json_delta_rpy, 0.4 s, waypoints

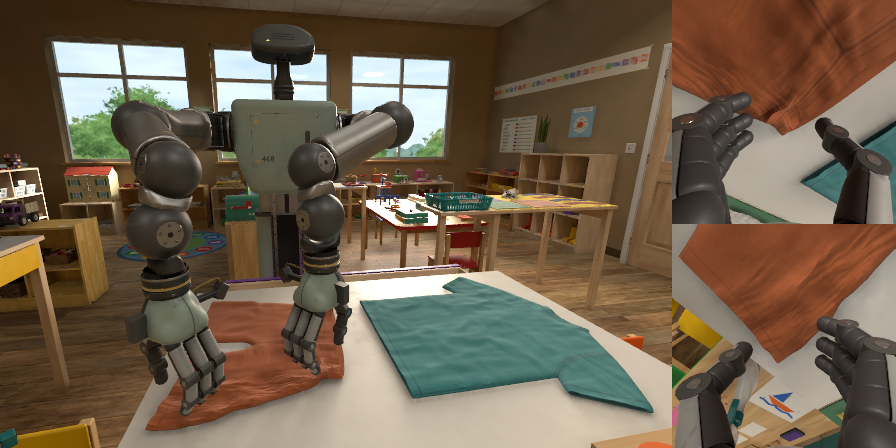R 682 -189 829, 0 0 -100, 62 79 -1, 66, tips 0 -43 145, 23 41 147, 0 41 147, -23 41 147. L 629 31 826, 0 0 -100, -62 78 1, 65, tips 0 42 145, 23 -41 147, 0 -41 147, -23 -41 147. Base. Camera 1131 -38 1167, -96 18 -23, 18 98 0

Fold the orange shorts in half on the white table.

{"right": {"position": {"x": -11.2, "y": -2.0, "z": -1.5}, "rotation": {"roll": -0.3, "pitch": -0.3, "yaw": -26.4}, "thumb": {"thumb_x": 0.0, "thumb_y": -1.0, "thumb_z": -0.5}, "index": {"index_x": 0.0, "index_y": -0.4, "index_z": -0.6}, "middle": {"middle_x": 0.0, "middle_y": 0.6, "middle_z": 0.0}, "ring": {"ring_x": 0.0, "ring_y": 0.1, "ring_z": -0.2}}, "left": {"position": {"x": -9.7, "y": 2.5, "z": -1.8}, "rotation": {"roll": 0.0, "pitch": -0.1, "yaw": 26.2}, "thumb": {"thumb_x": 0.0, "thumb_y": 0.5, "thumb_z": 0.0}, "index": {"index_x": 0.0, "index_y": -0.4, "index_z": 0.0}, "middle": {"middle_x": 0.0, "middle_y": -0.1, "middle_z": 0.1}, "ring": {"ring_x": 0.0, "ring_y": -0.4, "ring_z": 0.0}}, "base": {"forward": -0.1, "left": 0.0, "turn_left": 0.0}}
